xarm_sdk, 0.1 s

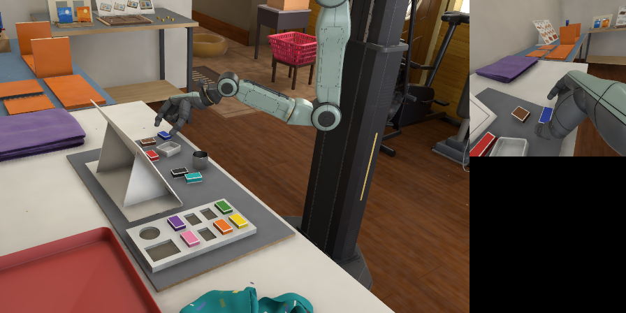R 509 -238 51, 65 15 -74, 23 -97 0, 44, tips 19 13 149, 20 99 150, 8 53 89, -14 48 80. Base. Camera 1016 1057 689, -46 -75 -47, -87 49 6
arm.set_servo_cartesian([509.2, -237.8, 51.0, 179.7, -41.9, 13.3])
arm.set_gripper_position(325)
arm.move_thumb(19.4, 12.9, 148.5)
arm.move_index(19.6, 99.4, 150.0)
arm.move_middle(7.9, 52.7, 89.3)
arm.move_ring(-13.5, 48.1, 79.5)
base.move(0.0, 0.0, 0.0)

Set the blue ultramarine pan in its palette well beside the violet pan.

arm.set_servo_cartesian([509.5, -237.7, 33.0, 179.9, -41.8, 13.2])
arm.set_gripper_position(270)
arm.move_thumb(19.4, 19.4, 148.6)
arm.move_index(19.6, 92.8, 150.0)
arm.move_middle(7.9, 52.7, 88.5)
arm.move_ring(-13.5, 48.1, 79.6)
